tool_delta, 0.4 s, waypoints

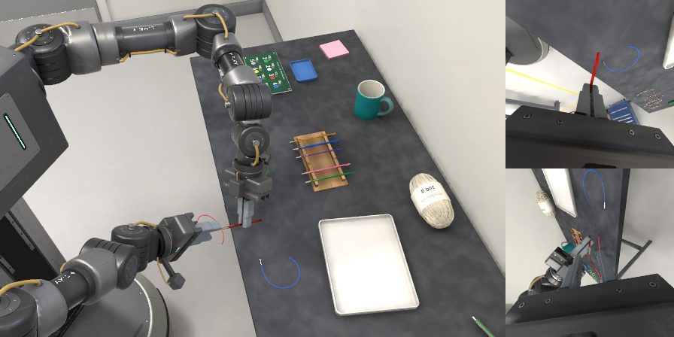R -120 919 559, 64 57 52, -58 80 -17, 28. L -46 979 621, -9 86 -50, 75 -28 -61, 3. Camera 1081, -2 78 62, 100 3 0

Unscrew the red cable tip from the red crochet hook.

R500500467500500550500 L499500500500500500497
